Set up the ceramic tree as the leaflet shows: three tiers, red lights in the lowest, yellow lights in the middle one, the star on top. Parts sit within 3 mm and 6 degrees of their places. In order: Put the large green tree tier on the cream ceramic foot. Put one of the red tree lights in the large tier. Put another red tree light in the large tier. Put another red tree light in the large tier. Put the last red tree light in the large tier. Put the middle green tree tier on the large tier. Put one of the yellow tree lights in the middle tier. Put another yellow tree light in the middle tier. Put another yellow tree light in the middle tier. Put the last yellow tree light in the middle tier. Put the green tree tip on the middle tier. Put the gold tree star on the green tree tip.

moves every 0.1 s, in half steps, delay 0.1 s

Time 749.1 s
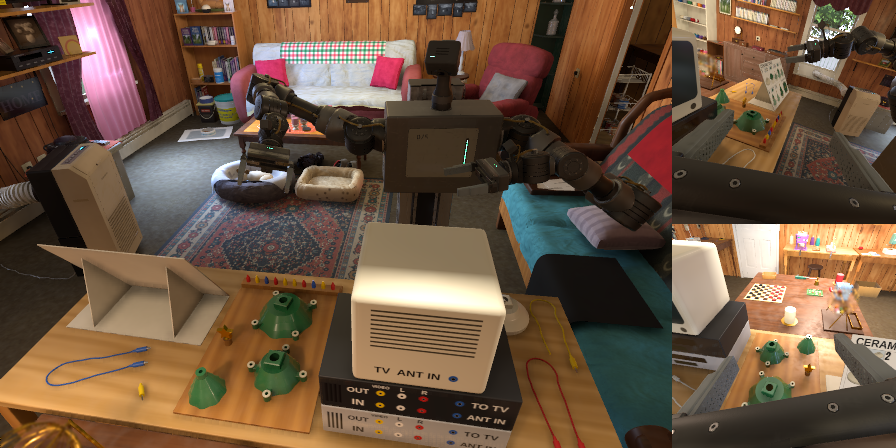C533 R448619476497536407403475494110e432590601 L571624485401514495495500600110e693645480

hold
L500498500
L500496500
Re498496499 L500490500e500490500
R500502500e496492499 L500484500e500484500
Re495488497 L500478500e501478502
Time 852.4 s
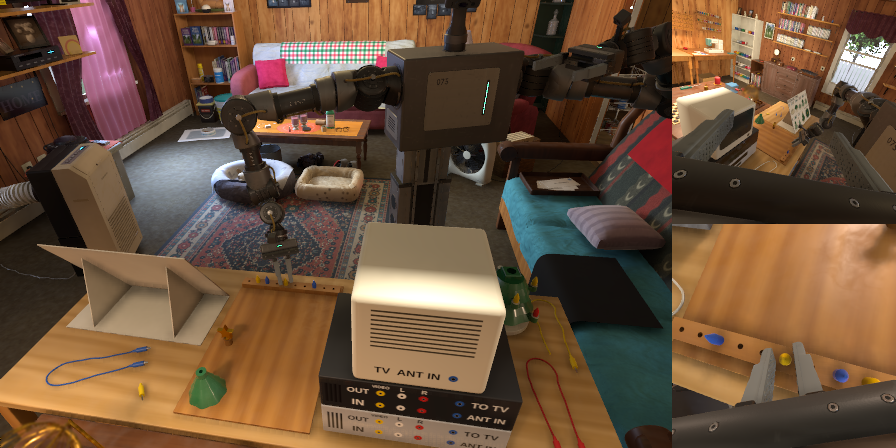C533 R454705479517582445405500470022e428587525 L619555483405514471471500596110e732584524

hold
R500500500500500500486
R500500500
hold
hold
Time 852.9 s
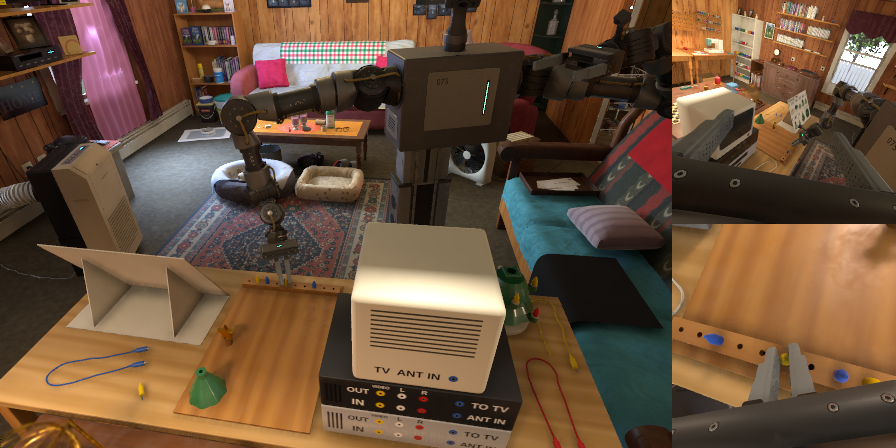C533 R454705479517582445405500470012e428587525 L619555483405514471471500596110e732584524

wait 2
R500494500
R500482500
R508468498
R519456494
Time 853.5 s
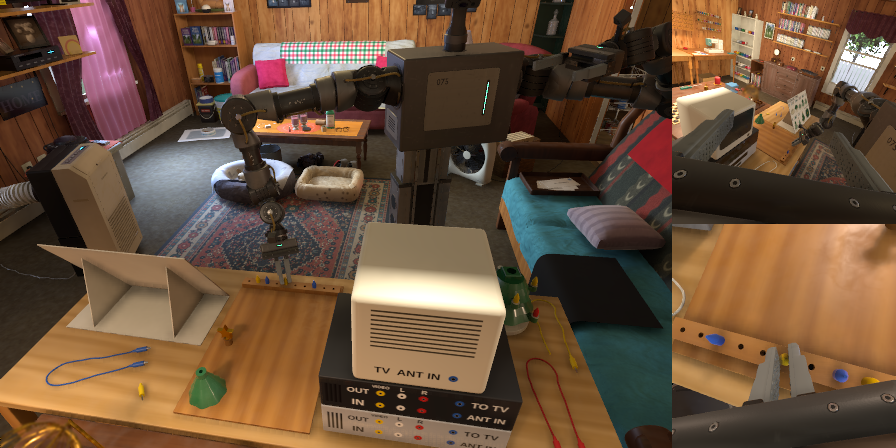C533 R454703479517582445405500470012e427585527 L619555483405514471471500596110e732584523

R547456484
R579460470
R606472462
R616478457
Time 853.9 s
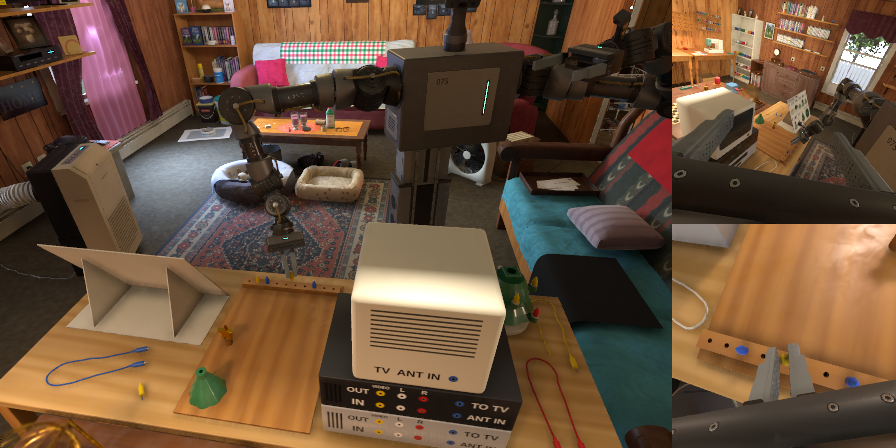C533 R464695475517582445404500470012e427583528 L619555484405514471471500596110e732584523

R618482460500498500500
R621480464
R622480468
R622482469
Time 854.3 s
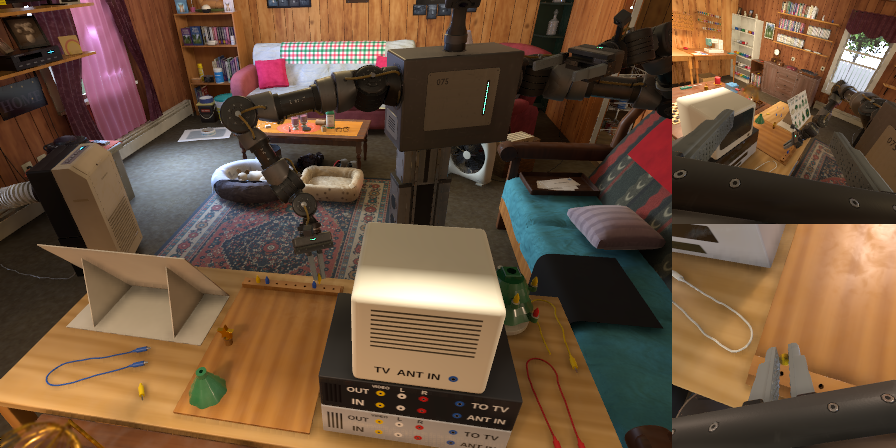C533 R486691467517582445405500470012e430590518 L619555483405514471470500596110e732584523

R624482473500498500500
R625482477e549550412
R626480481e560548402
R626482487502498499500e575540390
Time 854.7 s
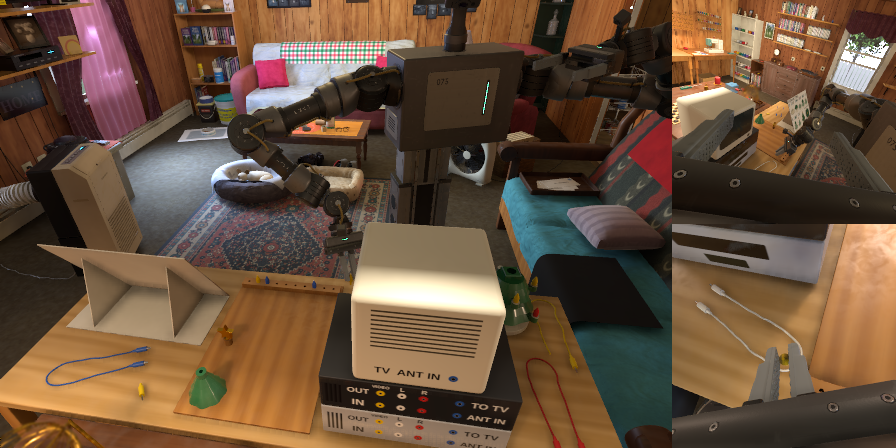C533 R510688462518582445405500469012e438600502 L619555483405514471470500596110e732584523

R620482491e591528381
R607484495e608508372
R600486499500498500500e638482354
R590490502e674456343
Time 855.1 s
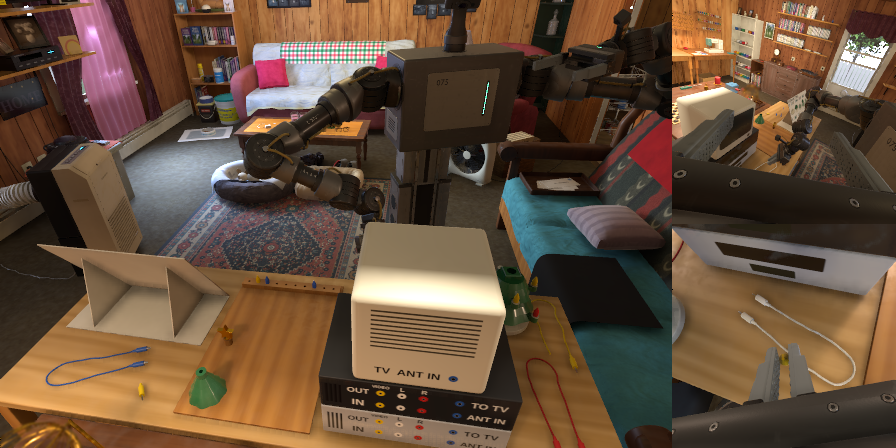C533 R532684460519582446405501468012e457603479 L619555483405514471470500596110e732584523

R578492502501498502500e715430346
R571492500e747424369
R573492501e766438405
R584490502501500504500e764456446
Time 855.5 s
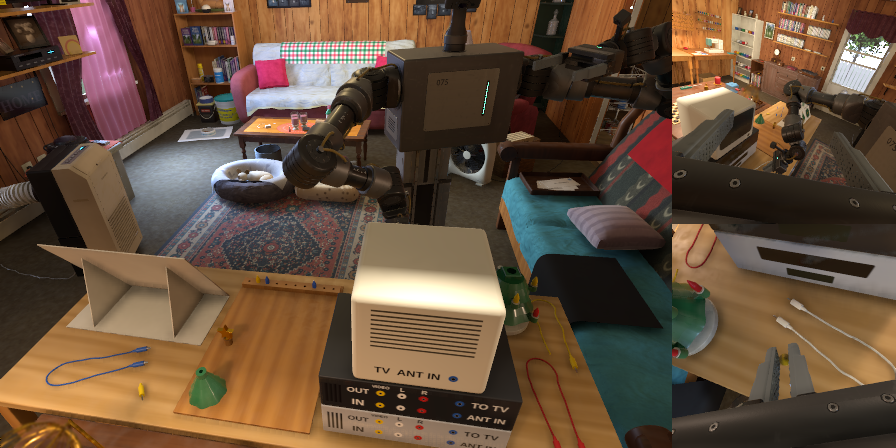C533 R548682461521581446406501466012e498592454 L619555483405514471470500596110e732584523

R595486505e749460481
R607486509501500502500e735446511
R618484517501498502500e708442531
R624484523e676448543
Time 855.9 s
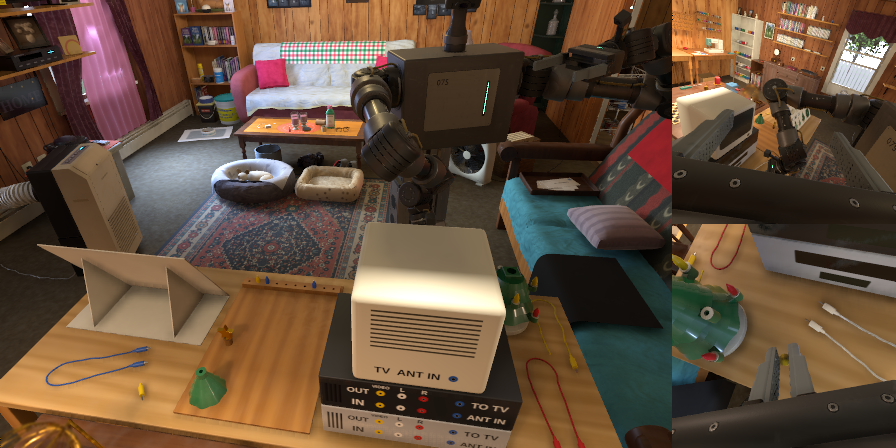C533 R567679462521582446406501465012e541583453 L619555483405514471471500596110e732584523

R623482528501498502500
R617482529500498500500
R607484528500496500500
R584486521
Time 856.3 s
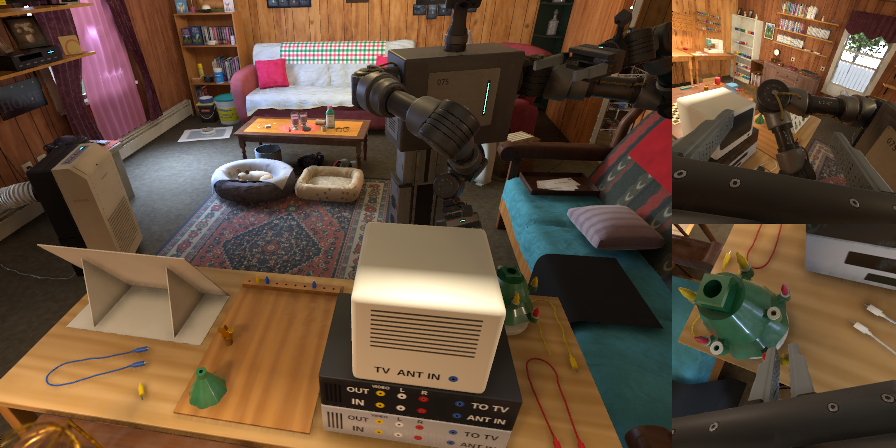C533 R590676466521582447407500463012e563578461 L619555483405513471471500596110e732584523

R557492514
R528496508
R509498503
hold
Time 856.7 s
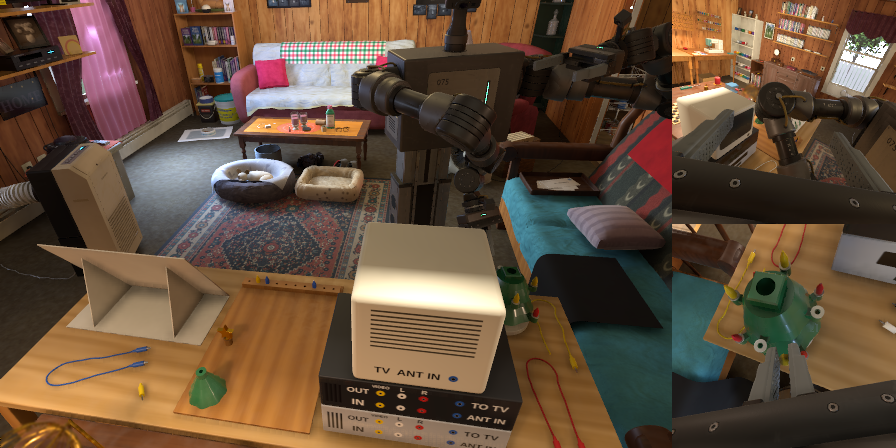C533 R600675469521582447407500462012e568577463 L619555483405513471471500596110e732584523

hold
R502500499
R511502497
R523502493
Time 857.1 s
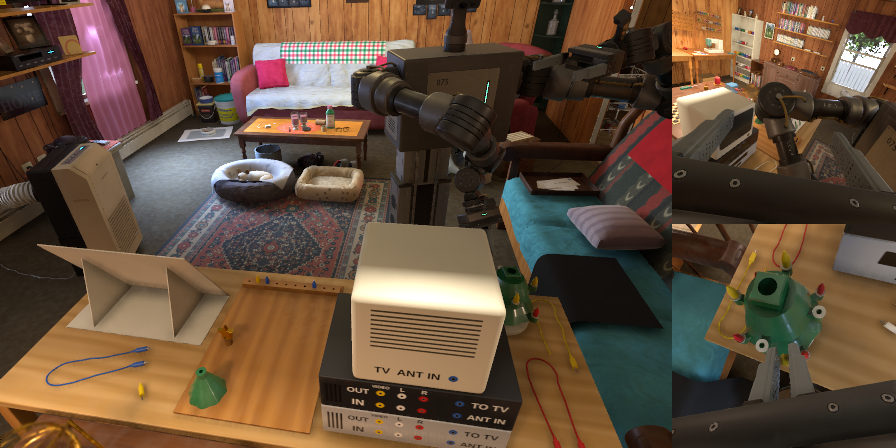C533 R600674468522582447407500462012e568577463 L619555483405514471471500596110e732584523

R533502490
R534500490
R533502490
R528502489
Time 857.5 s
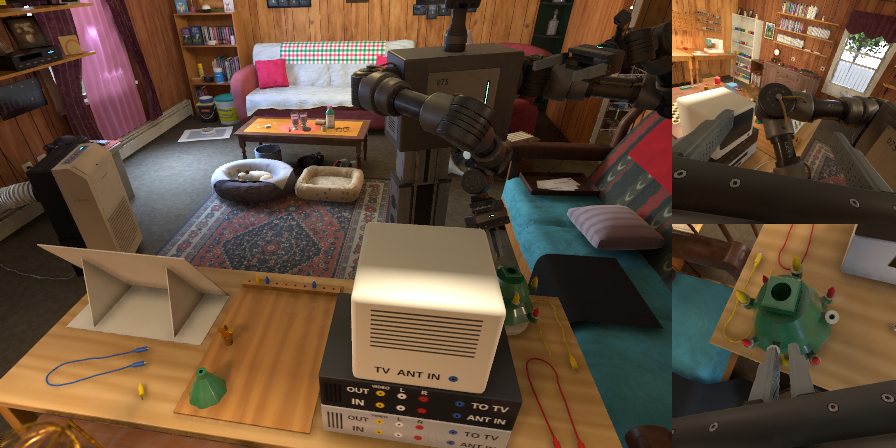C533 R606675466521582447407500462012e569577463 L619555483405514471470500596110e732584523

R523502493
R515502495
R508506498
R502510499
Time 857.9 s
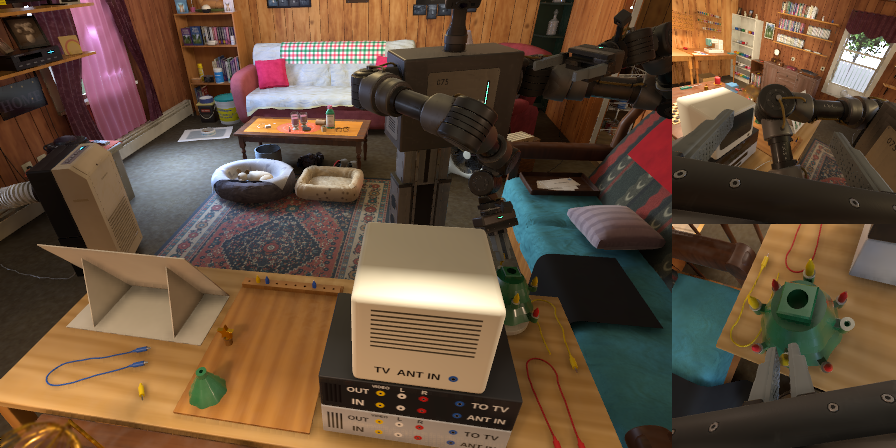C533 R610675465521582447407500462012e569578464 L619555483405514471470500596110e732584523

R500512500
R500514500
R500514500
R498516501
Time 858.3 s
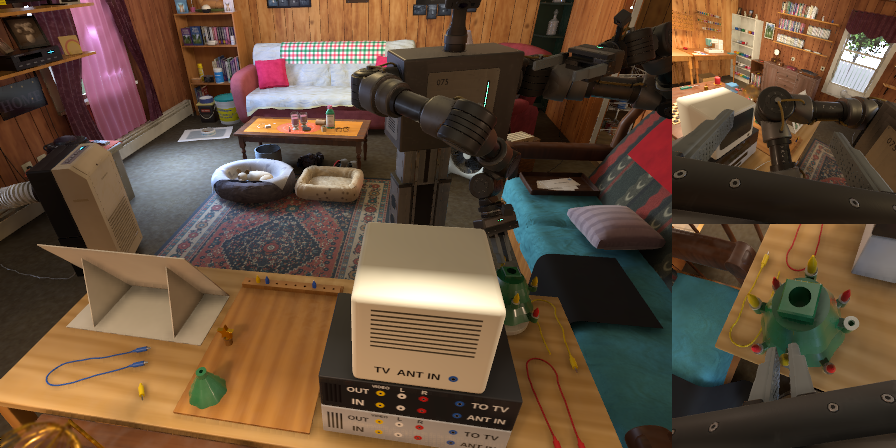C533 R610678465522582447407500462012e569581464 L619555483405514471471500596110e732584523

R498516501
R498518501
R500512500e493520496
Re492514494
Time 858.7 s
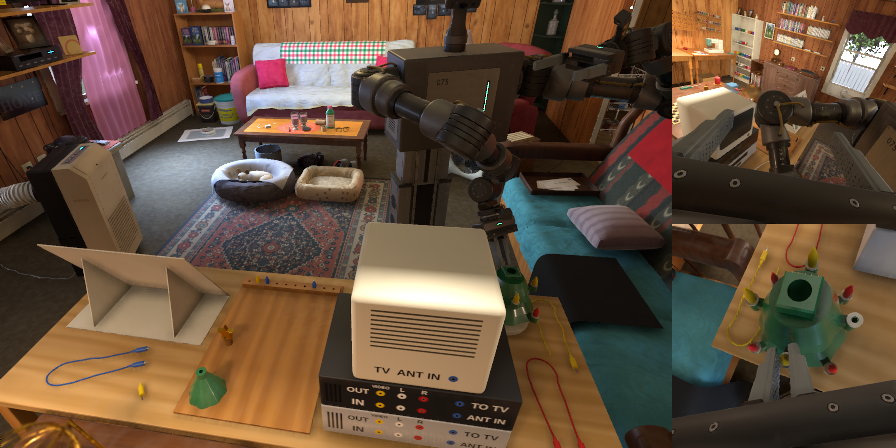C533 R610681465522582447407500462012e569584464 L619555483405514471471500596110e732584523

hold
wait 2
R500500500500500500510
hold
hold
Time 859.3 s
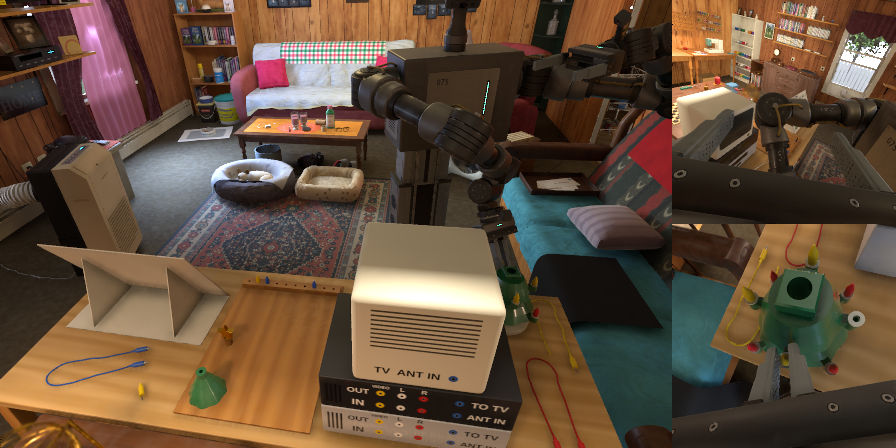C533 R610681465522582447407500462012e568585463 L619555483405514471471500596110e732584523

hold
hold
R498500501
R498492501
R498474501
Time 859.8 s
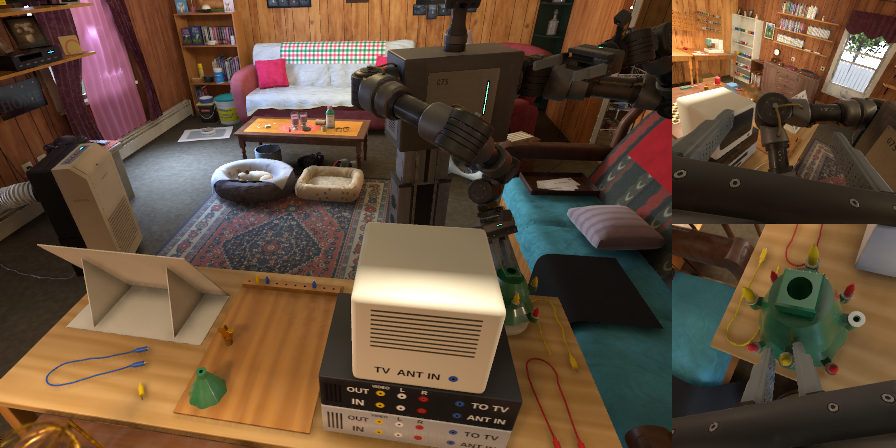C533 R610681465522582447407500462022e568584463 L619555483405514471471500596110e732584523

R482458497504504499500
R450450494511512501500
R412458491518522503500e437450465
R386474490524528503500e420448462
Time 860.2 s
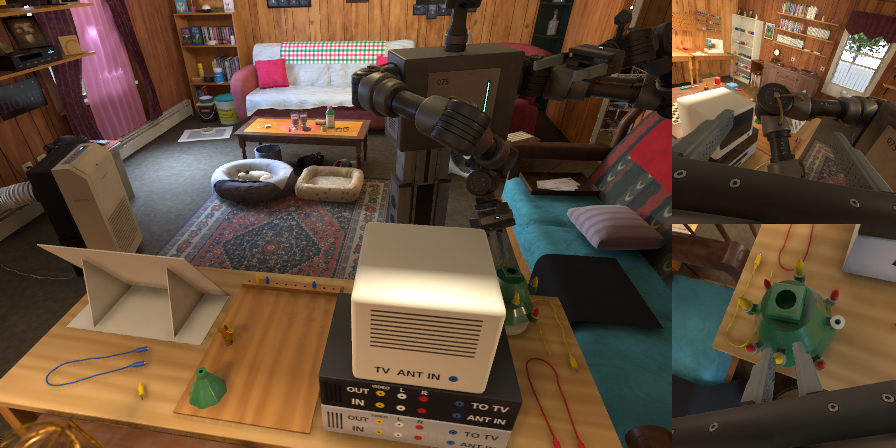C533 R602673464518585450405502469022e562576460 L620555483405513471471500596110e732584523

R372488491526530503500e402456460
R366496492526530503500
R365500495524528503500
R364504499522524504500
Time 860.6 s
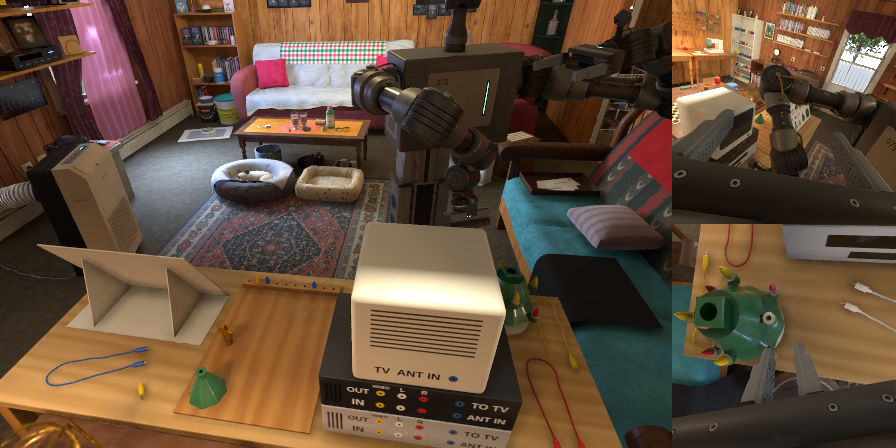C533 R578671463508592462401504488022e541570453 L619555483405513471470500596110e732584523

R367508502518522503500
R366510505518520503500e361500490
R369512508516518504500
R373512509513514502500
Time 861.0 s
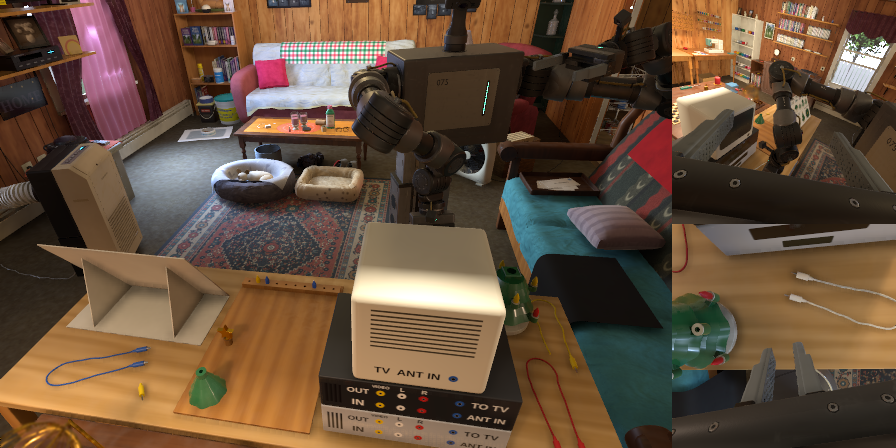C533 R553673464503596472400503501022e514570451 L619555483405514471470500596110e732584523

R372516511511512501500e334530523
R370518512509510502500e320544542
R372520513509510502500e322546560
R371522514507508502500
